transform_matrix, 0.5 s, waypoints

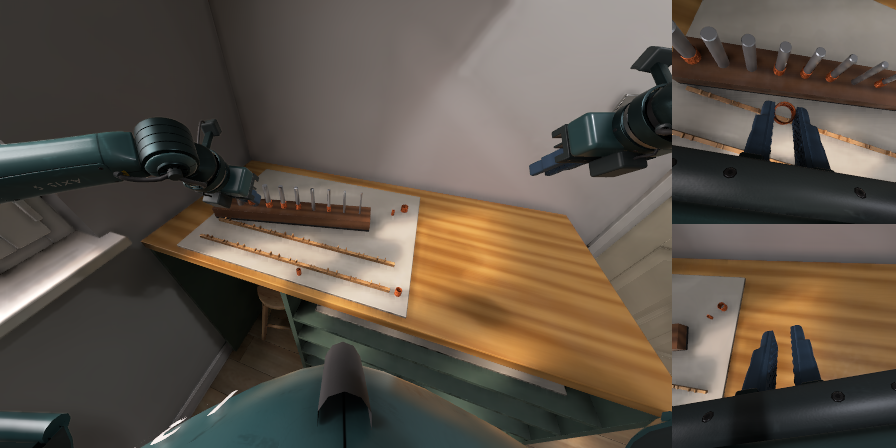R 473 -349 232, 64 0 -76, 0 -100 0, 15. L 517 204 129, 60 -12 -79, -19 -98 1, 19. Base. Head 1 42. Camera 113 2 418, 74 2 -67, 3 -100 0
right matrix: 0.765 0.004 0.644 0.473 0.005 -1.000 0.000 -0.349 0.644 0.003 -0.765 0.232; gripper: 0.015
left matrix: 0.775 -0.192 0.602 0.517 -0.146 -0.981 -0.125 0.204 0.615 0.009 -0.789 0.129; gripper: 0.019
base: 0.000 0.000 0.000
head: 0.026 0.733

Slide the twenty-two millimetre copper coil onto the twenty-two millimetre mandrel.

left matrix: 0.787 -0.083 0.611 0.567 -0.063 -0.997 -0.053 0.283 0.613 0.003 -0.790 0.138; gripper: 0.000
